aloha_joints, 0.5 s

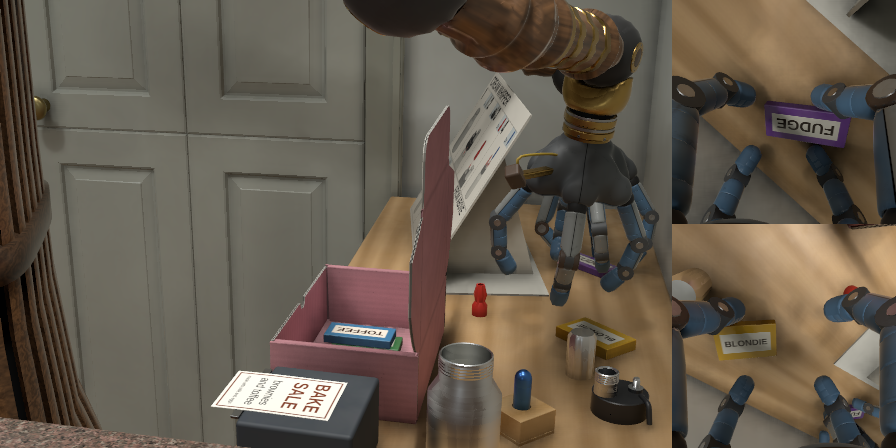R joints 46 53 -100 85 61 -76 -24, 643 -158 93, -6 14 -99, 37 92 10, 104, tips 0 -62 179, 62 0 179, 0 62 178, -62 0 179. L joints 14 52 -80 41 67 -56 4, 804 58 26, 10 -23 -97, -92 35 -18, 77, tips 0 48 178, 49 0 179, 0 -49 179, -49 -1 178. Torso joints 576. Base. Camera 188 -1175 494, 15 94 -30, 99 -16 0
[0.238, 0.899, -1.394, 0.716, 1.165, -0.981, 0.066, 0.40, 0.000, 0.048, 0.178, 0.049, 0.000, 0.179, 0.000, -0.049, 0.179, -0.049, -0.001, 0.178, 0.794, 0.920, -1.741, 1.484, 1.063, -1.327, -0.413, 0.53, 0.000, -0.062, 0.179, 0.062, 0.000, 0.179, 0.000, 0.062, 0.178, -0.062, 0.000, 0.179, 0.576, 0.000, 0.000, 0.000]

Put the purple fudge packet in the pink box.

[0.247, 0.889, -1.392, 0.715, 1.165, -0.961, 0.043, 0.27, 0.000, 0.038, 0.178, 0.038, 0.000, 0.178, 0.000, -0.038, 0.178, -0.038, 0.000, 0.178, 0.794, 0.920, -1.740, 1.484, 1.064, -1.327, -0.414, 0.53, 0.000, -0.062, 0.179, 0.062, 0.000, 0.179, 0.000, 0.062, 0.178, -0.062, 0.000, 0.179, 0.575, 0.000, 0.000, 0.000]
